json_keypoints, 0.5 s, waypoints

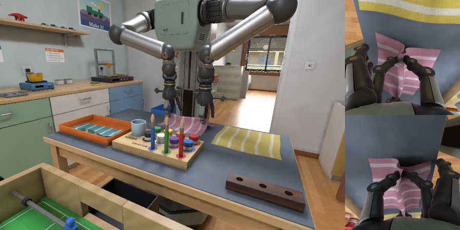R 279 100 45, -5 -1 -100, -99 -15 5, 0, tips 0 -12 144, 23 78 145, 0 6 145, -23 89 140. L 261 292 46, -9 -1 -100, 98 17 -9, 0, tips 0 9 146, 23 -78 145, 0 -8 147, -23 -78 145. Base. Camera 1027 662 318, -77 -56 -29, -59 80 2
{"right": {"points": [285.2, 100.3, 165.2, 288.7, 101.2, 44.9, 268.7, 98.1, 46.0], "thumb": [0.0, -11.9, 143.8], "index": [23.0, 78.1, 144.8], "middle": [0.0, 6.1, 144.5], "ring": [-23.0, 88.8, 140.2]}, "left": {"points": [270.9, 292.7, 165.4, 270.4, 293.5, 45.0, 250.8, 290.1, 46.7], "thumb": [0.0, 9.2, 145.7], "index": [23.0, -78.1, 144.8], "middle": [0.0, -7.8, 146.8], "ring": [-23.0, -78.0, 144.7]}, "base": [0.0, 0.0, 0.000]}

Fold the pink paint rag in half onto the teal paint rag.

{"right": {"points": [286.9, 100.0, 167.5, 290.2, 100.7, 47.1, 270.5, 97.6, 48.3], "thumb": [0.0, 1.3, 137.8], "index": [23.0, 78.0, 144.9], "middle": [0.0, -12.6, 134.7], "ring": [-23.0, 89.2, 140.2]}, "left": {"points": [270.9, 292.6, 167.5, 270.8, 293.5, 47.1, 250.7, 290.1, 48.8], "thumb": [0.0, -9.4, 136.3], "index": [23.0, -77.8, 145.0], "middle": [0.0, 18.1, 132.7], "ring": [-23.0, -78.1, 144.6]}}
